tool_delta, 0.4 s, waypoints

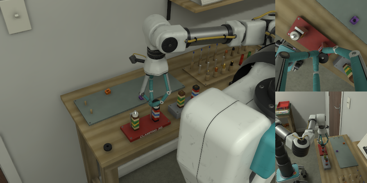R 56 654 763, 0 100 0, 78 0 63, 14, tips 0 -12 197, 15 1 198, -7 -12 192. Camera 748, -1 62 79, 100 1 0

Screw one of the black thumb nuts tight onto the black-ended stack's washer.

R499501500499499500486t500512497i478497493m513508499
